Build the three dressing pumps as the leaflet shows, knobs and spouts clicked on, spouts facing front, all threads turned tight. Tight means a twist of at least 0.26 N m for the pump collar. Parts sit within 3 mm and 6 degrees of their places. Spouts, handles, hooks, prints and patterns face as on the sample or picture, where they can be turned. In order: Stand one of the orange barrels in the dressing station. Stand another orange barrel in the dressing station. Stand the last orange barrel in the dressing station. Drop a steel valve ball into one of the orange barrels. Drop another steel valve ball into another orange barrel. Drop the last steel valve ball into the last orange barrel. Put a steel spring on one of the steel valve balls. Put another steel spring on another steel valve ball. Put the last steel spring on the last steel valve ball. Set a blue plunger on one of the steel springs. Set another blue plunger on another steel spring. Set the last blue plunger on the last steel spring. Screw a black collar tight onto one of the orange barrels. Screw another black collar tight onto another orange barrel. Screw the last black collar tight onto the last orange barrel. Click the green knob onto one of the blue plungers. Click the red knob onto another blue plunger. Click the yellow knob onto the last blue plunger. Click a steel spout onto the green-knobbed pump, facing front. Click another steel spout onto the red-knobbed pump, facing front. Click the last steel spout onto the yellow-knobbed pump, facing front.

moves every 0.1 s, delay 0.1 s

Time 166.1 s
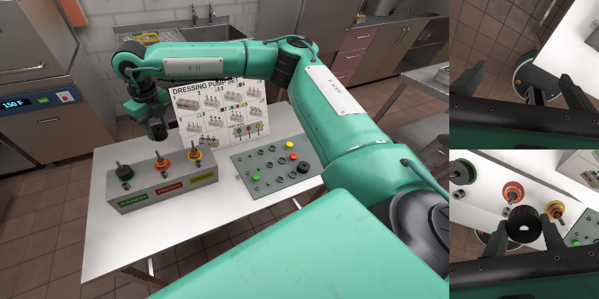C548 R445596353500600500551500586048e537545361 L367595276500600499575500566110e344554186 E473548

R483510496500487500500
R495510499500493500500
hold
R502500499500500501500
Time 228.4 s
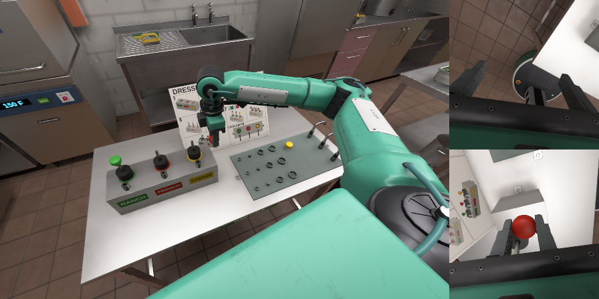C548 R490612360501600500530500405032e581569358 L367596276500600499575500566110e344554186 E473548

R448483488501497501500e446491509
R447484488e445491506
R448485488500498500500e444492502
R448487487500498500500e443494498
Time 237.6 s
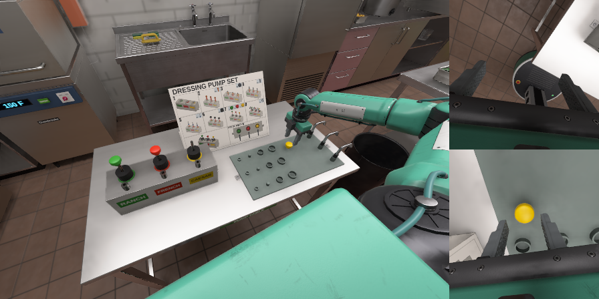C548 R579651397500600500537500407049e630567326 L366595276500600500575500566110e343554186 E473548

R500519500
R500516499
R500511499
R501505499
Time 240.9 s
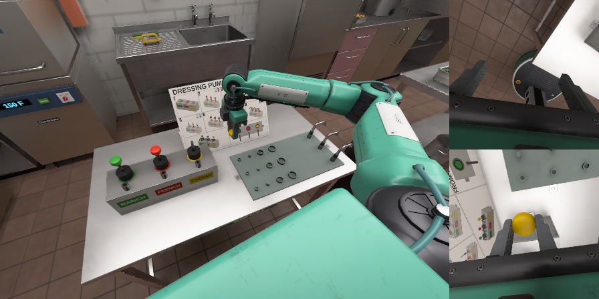C548 R504615372500600500537500407032e594568353 L367595276500600499575500566110e343554186 E473548

R452474482
R452475482
R453476483
R456479484
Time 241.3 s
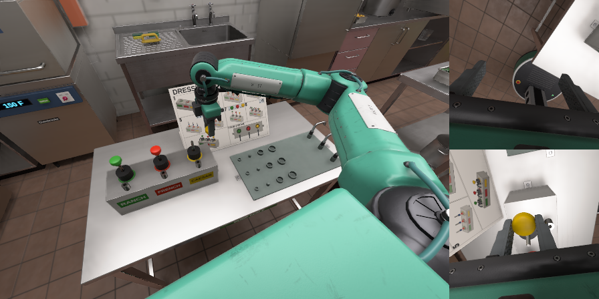C548 R483605366500600500537500407032e574565360 L367596276500600499575500566110e344554186 E473548

R468492488
R483506493
R495508497
R500503499
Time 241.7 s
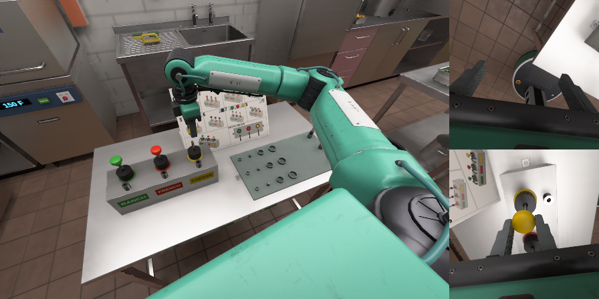C548 R474604362500600500537500407032e565565362 L367596276500600499575500566110e344554186 E473548

hold
hold
hold
hold
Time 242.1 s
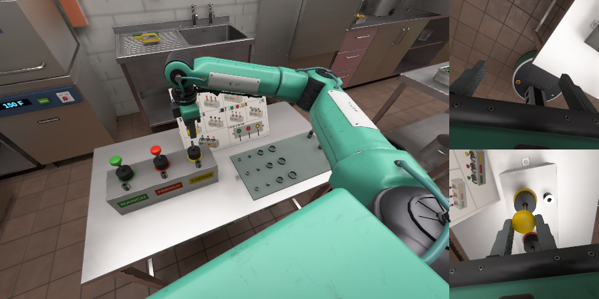C548 R474604362500600500537500407032e564565362 L367596276500600500575500566110e344554186 E473548

R502499500
R503499500
hold
hold
hold
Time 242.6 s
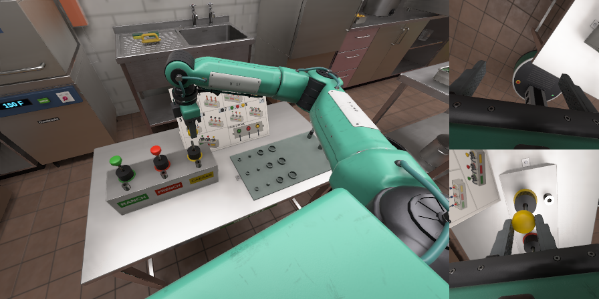C548 R474604363500600500537500407032e565565362 L367595276500600500575500566110e344554186 E473548

R497505498499500503500
R494510496498500506500
R496511496498500505500
R499508498
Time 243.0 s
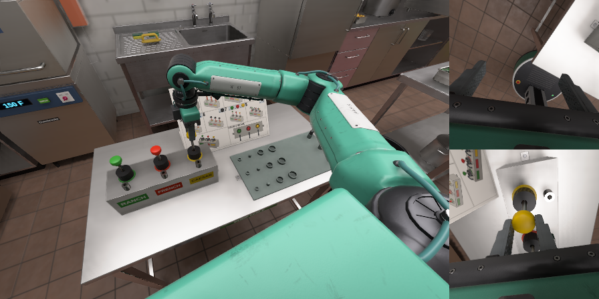C548 R472608362495600498537500407032e566568361 L367596276500600500575500566110e344554186 E473548

R501507499
R501508500
R501509500
R501511500
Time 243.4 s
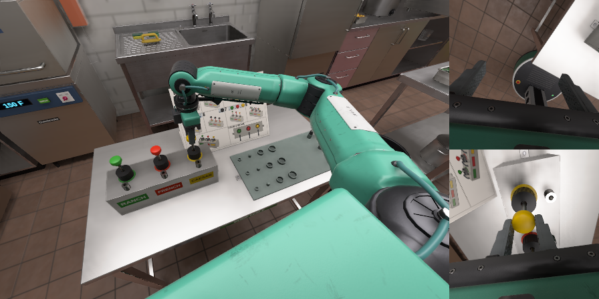C548 R472612362494600498537500407032e566570361 L367596276500600500575500566110e344554186 E473548

R502513499
R502515499
R502520499
R501524499
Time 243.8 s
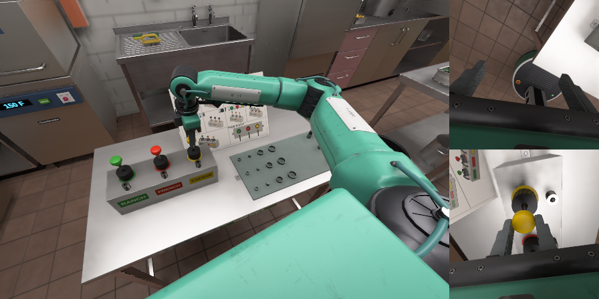C548 R471613363494600500537502407032e566571362 L367596276500600500575500566110e343554187 E473548

R502524500
R502523500
R502517500
R502511499
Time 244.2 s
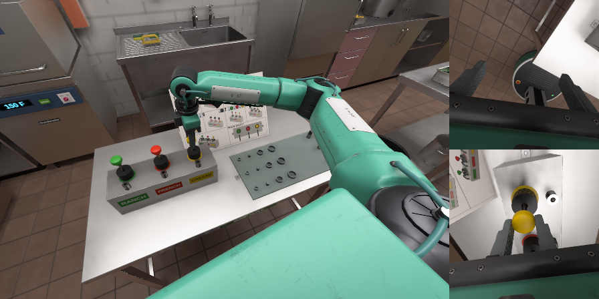C548 R471613363494600499537502407032e566571362 L366596277500600500575500566110e343554188 E473548

R502504499
R502499498
R501498498
hold
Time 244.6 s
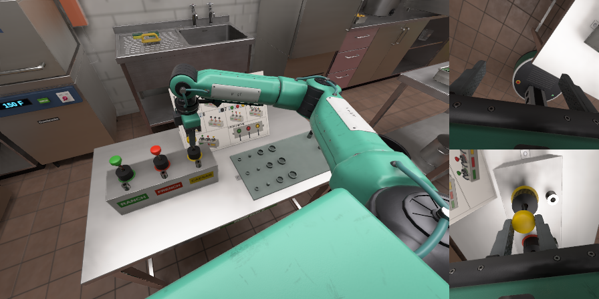C548 R472613362494600498537500407032e566570361 L367595276500600499575500566110e344554186 E473548

hold
hold
R502499499500500501511
hold
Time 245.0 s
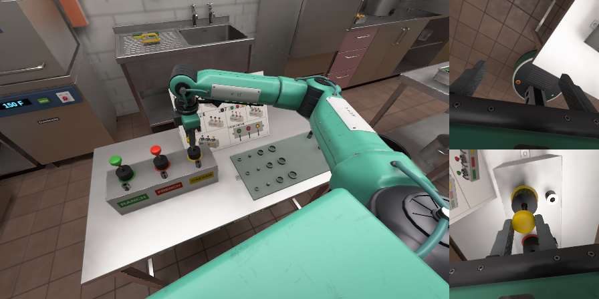C548 R472613362494600499537501407034e566570361 L367595276500600500575500566110e344554186 E473548

R501499499
R501499499499500500500
R501498499
R502489500
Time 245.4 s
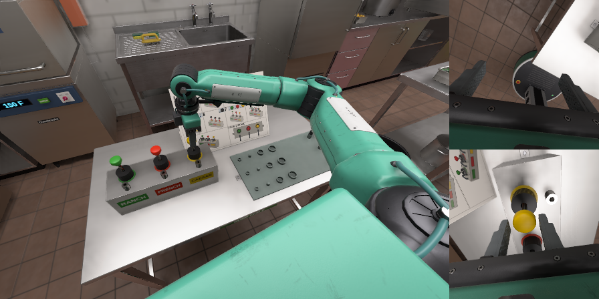C548 R472612362494600498537500407043e566571361 L367595276500600500575500566110e344554186 E473548

R505479501
R519478506
R534484512500500500497
R546494517
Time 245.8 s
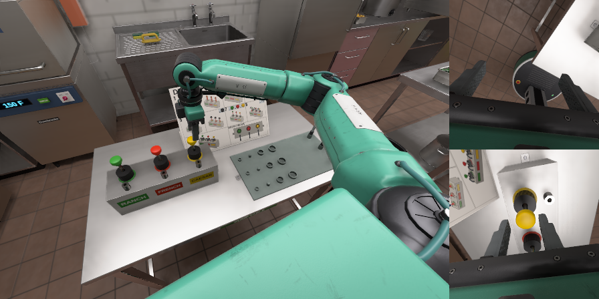C548 R479605364494600498537501407040e573567360 L367596276500600500575500566110e344554186 E473548

R551503520
R552509520e546499486
R552509520
R552508519
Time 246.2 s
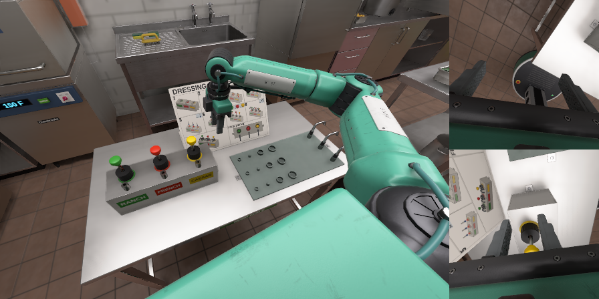C548 R500607372494600498537500407040e592566354 L367595276500600500575500566110e344554186 E473548

R552508519500500499497
R552509519
R552509520
R551508520
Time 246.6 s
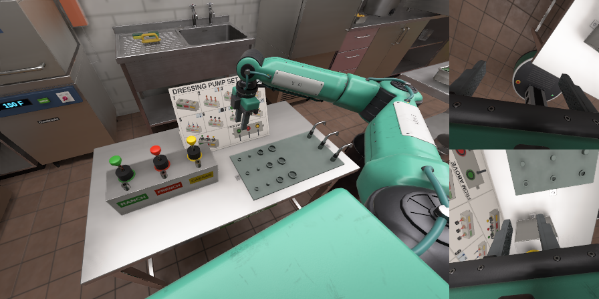C548 R522611381494600498537500407037e609566345 L367595276500600500575500566110e343554186 E473548

R551508520
R551508519
R551509519501500500497
R551509519
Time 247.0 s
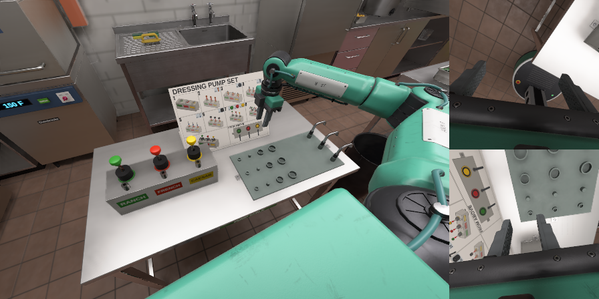C548 R543615389494600498537500407034e621565336 L367595276500600500575500566110e343554186 E473548

R551508519500500499500e518494483
R551508519e515494485
R551508519500500499497e513496486
R551509519e511497488
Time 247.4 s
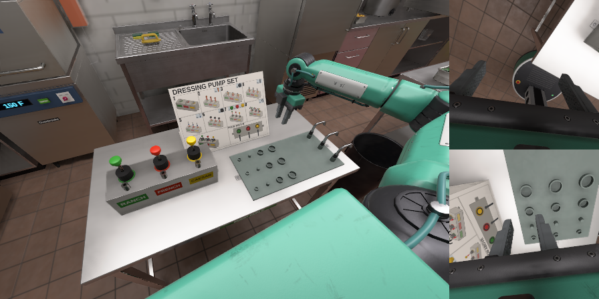C548 R565619397495600498537500407031e628563328 L367596276500600499575500566110e343554186 E473548

R551508519
R551508519
R551508519
R552508519501500499500
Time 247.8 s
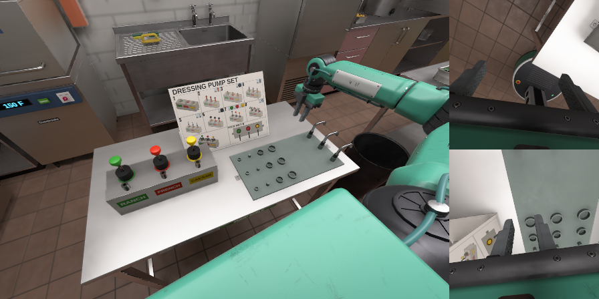C548 R587623406495600497537500407031e631562325 L366595276500600500575500566110e343554186 E473548

R550508518501500499497
R549509518
R545510517
R532514511
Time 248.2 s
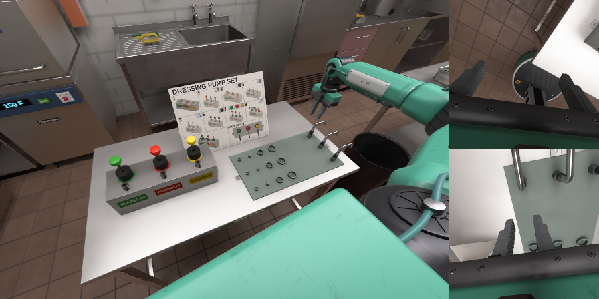C548 R607627413495600498537500407028e631563325 L366595276500600500575500566110e343554186 E473548

R515517505
R505512501
hold
hold
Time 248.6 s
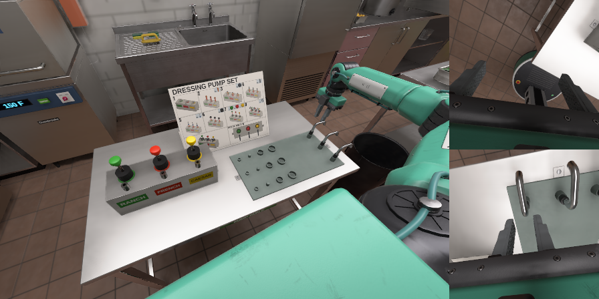C548 R612632415495600498538500407028e630564326 L366595276500600499575500566110e343554186 E473548

hold
hold
hold
R498498498
hold
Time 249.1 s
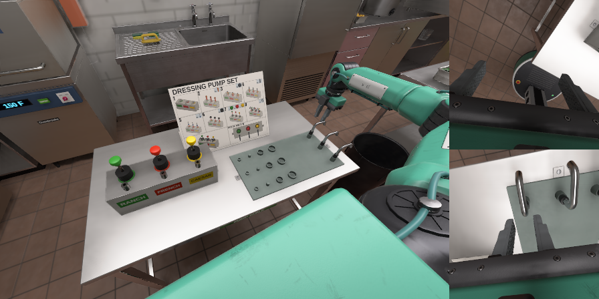C548 R611632415495600498537500407028e630564325 L366595276500600499575500566110e343554186 E473548

hold
R499499499
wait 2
R500507498500501500500
R499517497
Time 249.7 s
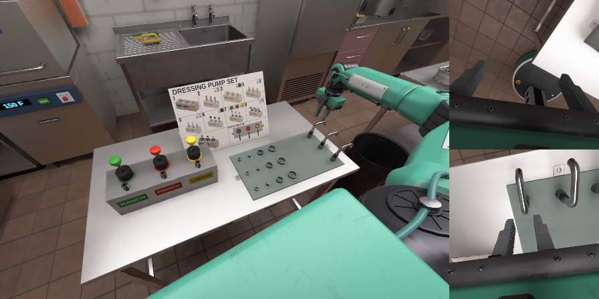C548 R611632415495600498537500407028e630564326 L366595276500600499575500566110e343554186 E473548

R499525498
R499527498
R498526498
R498522498
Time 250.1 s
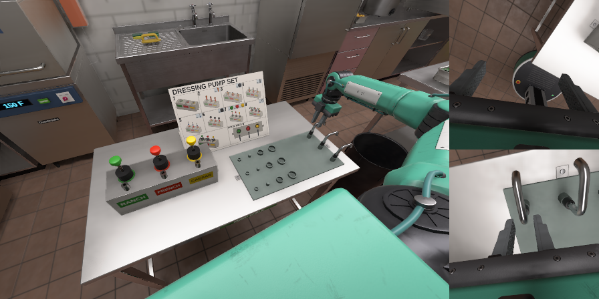C548 R611641414495600498537500407028e629566326 L366595276500600499575500566110e343554186 E473548

R499516499
R500511498
R500505499
hold
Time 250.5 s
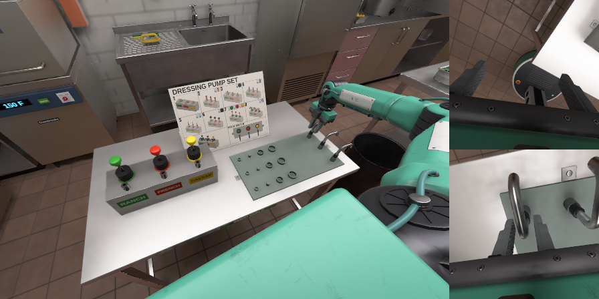C548 R610650414495600498537500407028e628569328 L366595276500600499575500566110e343554186 E473548

hold
R499498499500501500472
hold
hold
